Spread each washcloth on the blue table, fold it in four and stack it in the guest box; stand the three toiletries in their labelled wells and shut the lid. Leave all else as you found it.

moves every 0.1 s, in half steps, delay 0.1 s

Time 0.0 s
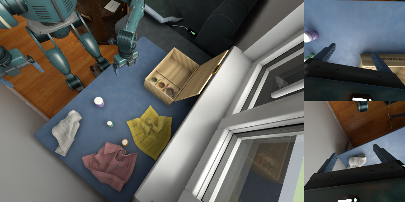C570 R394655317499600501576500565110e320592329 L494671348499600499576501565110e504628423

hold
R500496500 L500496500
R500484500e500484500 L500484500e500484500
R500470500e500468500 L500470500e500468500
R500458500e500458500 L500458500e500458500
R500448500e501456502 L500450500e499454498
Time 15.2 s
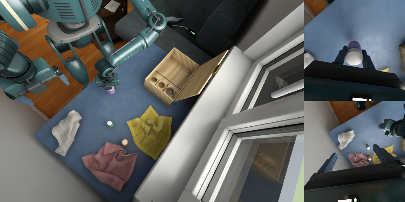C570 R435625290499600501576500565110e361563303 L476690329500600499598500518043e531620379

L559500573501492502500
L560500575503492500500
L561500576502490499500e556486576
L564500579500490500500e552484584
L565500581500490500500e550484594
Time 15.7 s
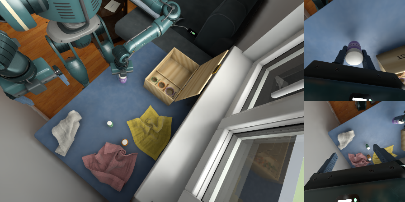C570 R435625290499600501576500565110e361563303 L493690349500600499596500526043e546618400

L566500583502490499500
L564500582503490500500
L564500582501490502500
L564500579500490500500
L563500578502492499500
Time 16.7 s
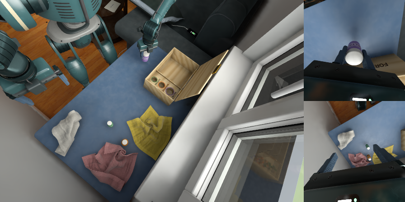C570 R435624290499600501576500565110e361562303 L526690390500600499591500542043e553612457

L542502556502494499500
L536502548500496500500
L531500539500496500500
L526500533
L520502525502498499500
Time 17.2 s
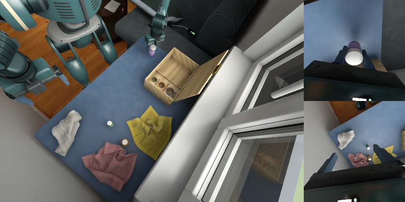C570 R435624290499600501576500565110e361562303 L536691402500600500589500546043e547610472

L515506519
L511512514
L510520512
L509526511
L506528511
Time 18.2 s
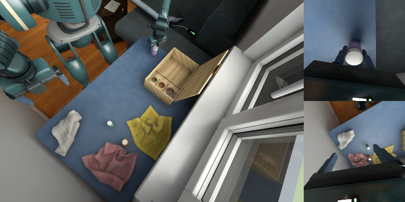C570 R435624290499600501576500565110e361562303 L540701407501600500589499546043e545611474

hold
hold
L500500500498500501522
hold
hold
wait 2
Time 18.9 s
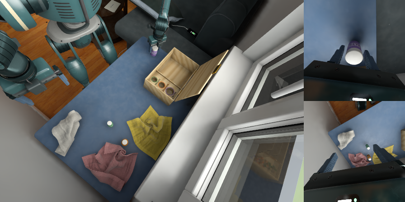C570 R435624290499600501576500565110e361562303 L540701407500600499589500546065e545611474

hold
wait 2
L500484500
L499468498
L499456498
L499450498
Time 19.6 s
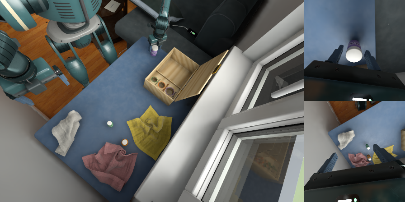C570 R435624290499600501576500565110e361562303 L540696407500600499589500546065e544609476

L497454497
L496464495
L494474489
L489484483500502500500
L483490473497504500500
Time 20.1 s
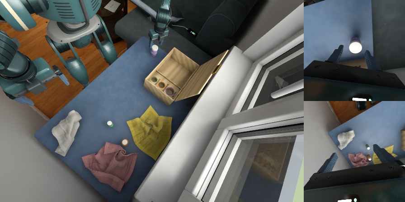C570 R435624290499600501576500565110e361562303 L539686406500600499589500546065e544608477

L477490462496504498497e522498467
L470490450494506499497
L465490441493508501500
L459492433492508499500
L455492425492508499500
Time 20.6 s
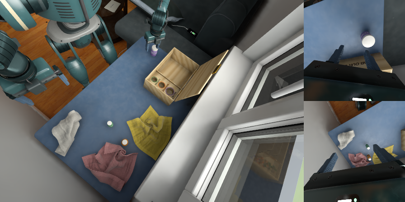C570 R435625290499600501576500565110e361562303 L531684393500600495591502541062e550609464

L450492419490510500500e529500412
L449494415489512499500e526500407
L450494412489512499500
L448494411489510499500
L447496409489510499500
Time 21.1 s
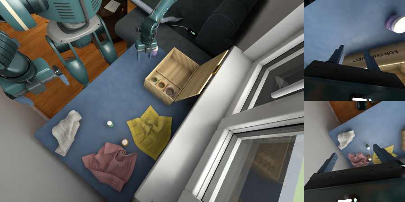C570 R435624290499600501576500565110e361562303 L517682371501599486595504532062e556611438

L447496409489512499497
L450496412489512499500
L451496414489512499500e485504412
L454498417489510499500e482506420
L457498421489510499500e479508429
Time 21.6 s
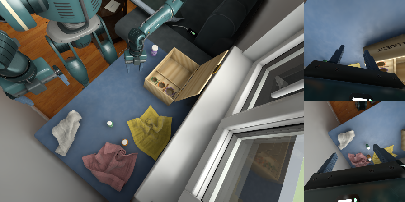C570 R435624290499600501576500565110e361562303 L503681347500597476598505521059e552613413

L460502425490510500500e473510432
L463504422490510498500e472508433
L465506418490508498500e466510432
L465508415490508498500e462512433
L465510412492508496500e457512434
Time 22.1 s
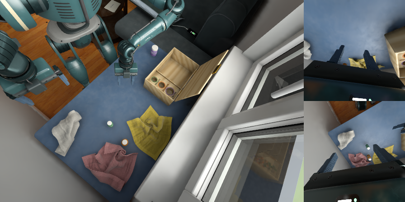C570 R435625290499600501576500565110e361562303 L493682325499595468599505513059e544616395

L464512411491510495500e451516436
L466512410489510496500e451514442
L468514413490508498500e449514446
L472516417490508498500e450512451
L474514420490508498500e449514456
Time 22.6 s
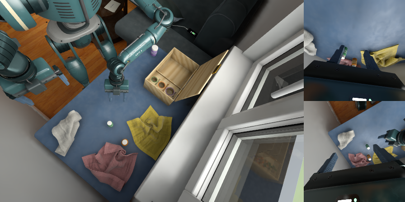C570 R435625290499600501576500565110e361563303 L483685302499592461600503504059e530620379

L478512428492508496500
L480510437492508496500
L481510448492508496500
L487508459493506498500
L493504475
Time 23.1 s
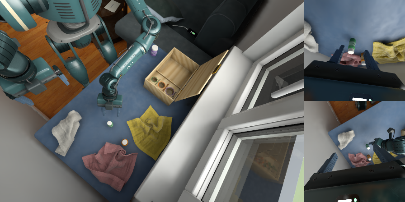C570 R435624290499600501576500565110e361563303 L477688285499589454600500497059e518623371

hold
hold
hold
L499508496499500498497
L498518488499500498496
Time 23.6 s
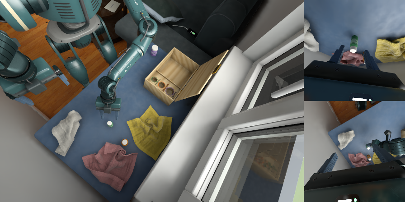C570 R435624290499600501576500565110e361563303 L477689282499588453600500496056e517624370

L496528483500500500497
L499532480500500500496
L498536478500500500496
L498534478500500500496
L498528481500500500497
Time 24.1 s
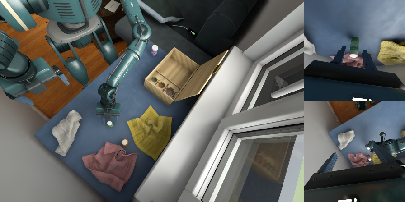C570 R435624290499600501576500565110e361563303 L476698277499588453600500496047e509629368

L499522486
L498512491
hold
L500500500
hold
L500500500500500500497
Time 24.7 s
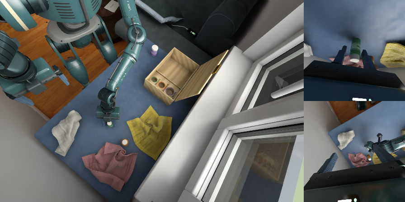C570 R435624290499600501576500565110e361563303 L476701275499588453600499496046e506631367

L500500500
L500500500500500500497
hold
L500500500500500500497
hold
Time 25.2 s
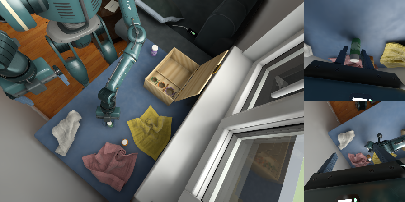C570 R435624290499600501576500565110e361563303 L476701275499588453600499496037e506631367

L500500500500500500497
hold
L500500500500500500497
hold
L500500500500500500497
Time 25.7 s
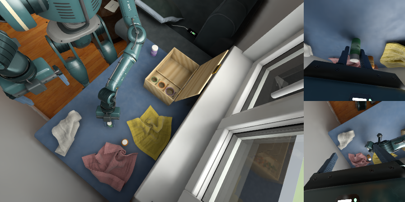C570 R435624290499600501576500565110e361563303 L476701275499588453600499496031e506631367

hold
L500500500500500500497
hold
L500500500500500500497
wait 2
L502480506500500500497e517480502
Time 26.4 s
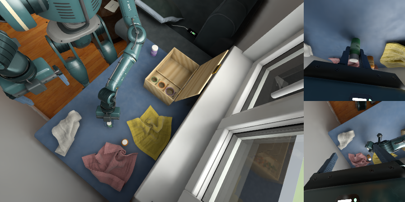C570 R435624290499600501576500565110e361563303 L476701275499588453600500496027e506631367

L504460515
L506452521
L506456526
L508470535
L512486544500498500500
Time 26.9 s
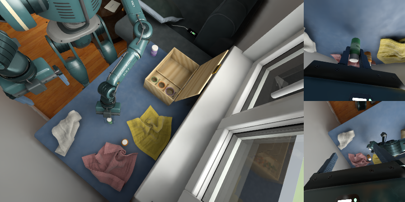C570 R435625290499600501576500565110e361562303 L477691280499588453600499496027e516624370

L515494554500496500500
L519496565501494502500
L522496575501492502500e557490542
L524496581500490500500e556486544
L526496587500490500500
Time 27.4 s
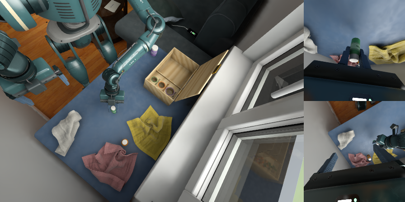C570 R435625290499600501576500565110e361563303 L482689297501588453600500501027e531622380

L528496593500488500500
L531496593500488500500
L534498593501488502500
L536500592501488502500e544496567
L537500588502488499500e538494567
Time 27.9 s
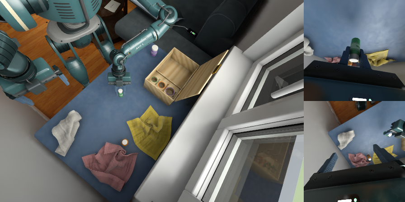C570 R435624290499600501576500565110e361563303 L491688322506588453599500512027e544622397

L538500582502488499500e535496569
L540502578500490500500e531498573
L542502574500490500500e530492576
L545502572501490502500
L549504574503490500500
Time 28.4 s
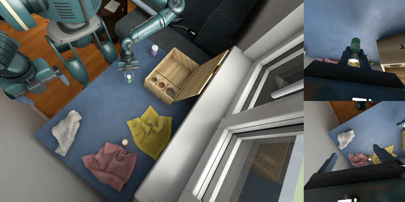C570 R435625290499600501576500565110e361563303 L502688343510588454598500522027e553620417

L551506577502488499500
L553506578500488500500
L551506577500490500500
L551508572500490500500e495482596
L547510568500490500500
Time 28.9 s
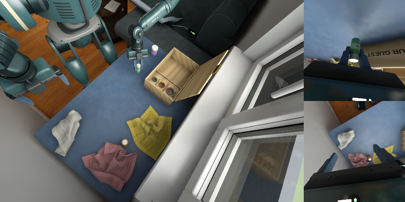C570 R435624290499600501576500565110e361562303 L516690363515588455595500532027e555617444

L542510561500492500500
L535510554502492499500
L528510541
L522512531500496500500
L516514520
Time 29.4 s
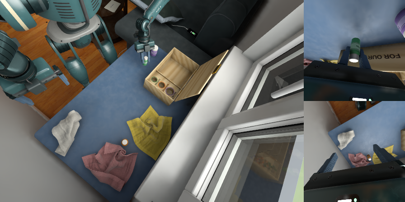C570 R435625290499600501576500565110e361562303 L526692378518588457593500538027e550615462

L510516512
L508518509
L506520508
L505520506
L505520506
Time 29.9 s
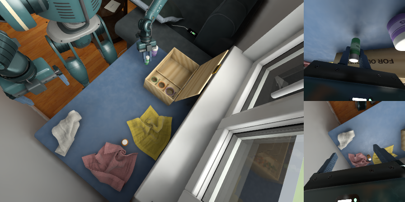C570 R435624290499600501576500565110e361562303 L528697381518588457592500539027e550615464

L502518506
L503514503
L501508502
hold
hold
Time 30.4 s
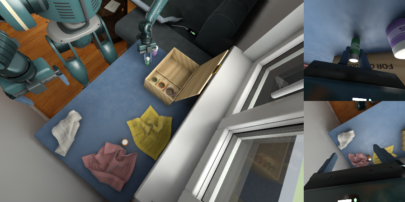C570 R435624290499600501576500565110e361562303 L529701382518588457592500539027e549616464

hold
L500500500
hold
L500502500500500500506
hold
L500500500
hold
L500498500500500500517
L500500500
